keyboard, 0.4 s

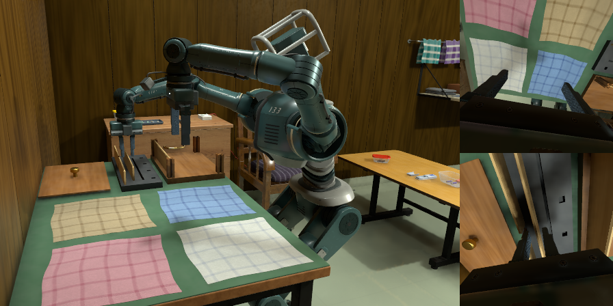R -374 376 1357, 0 100 1, 93 0 37, 24. L -124 212 949, 0 100 0, -34 0 94, 110. Base. Camera 458, 0 26 97, 100 -2 0

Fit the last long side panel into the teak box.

R> f21 x3
